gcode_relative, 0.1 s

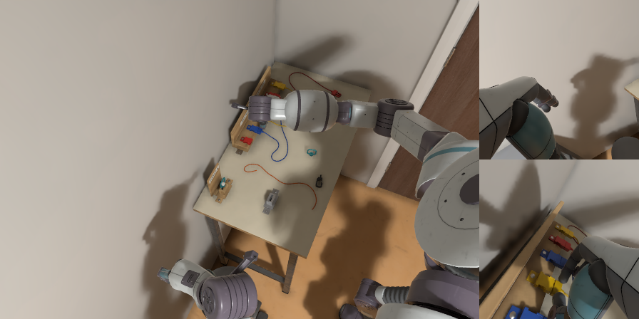R 682 -486 815, 0 1 -100, -3 -100 -1, 9, tips 25 37 133, 27 77 136, 9 56 78. L 550 241 1130, 0 0 -100, -100 0 0, 119, tips 21 14 152, 30 -130 154, 6 -130 154. Base. Camera 314 372 2130, 26 -43 -87, -90 -44 -5

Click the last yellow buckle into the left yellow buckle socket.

T1 G91 G1 X1.8 Y-0.1 Z0.4 A0.0 B0.0 C0.0 S0.0
T1 M100 (thumb) 0.9 9.2 -5.1
T1 M100 (index) 2.1 -8.3 -6.2
T1 M100 (middle) 0.0 0.0 1.0
